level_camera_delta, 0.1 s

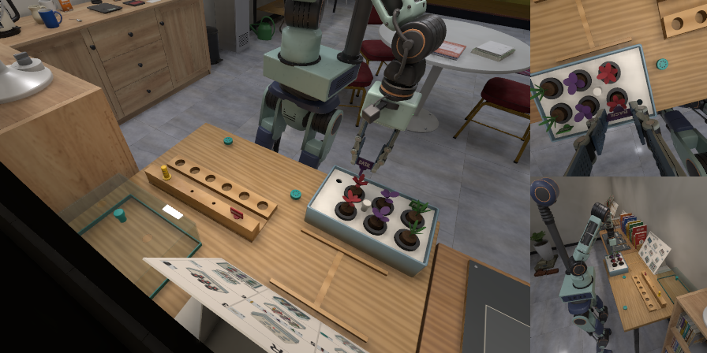R 263 438 478, -1 100 0, -85 -1 53, 39. Camera 644, 2 73 69, 100 -3 0

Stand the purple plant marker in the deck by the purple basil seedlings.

R554501498500500499494
